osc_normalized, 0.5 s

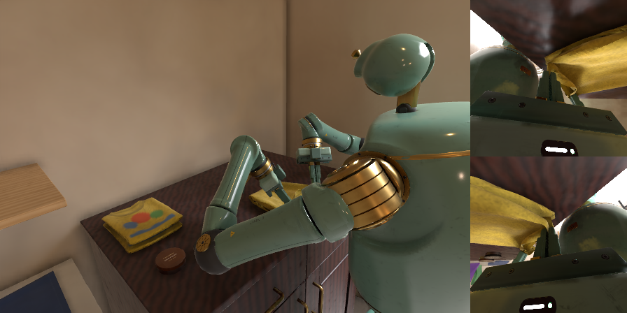R 343 -78 69, -39 41 -83, -72 -69 0, 3. L 345 81 70, -39 -41 -82, 72 -69 0, 3. Base. Camera -73 672 487, 69 -64 -35, -70 -72 -6

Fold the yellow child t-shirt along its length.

[-0.026, -0.023, -0.111, -0.067, -0.069, 0.093, 0.97, -0.025, -0.029, -0.114, 0.069, -0.067, -0.100, 0.97, 0.000, 0.000, 0.000]
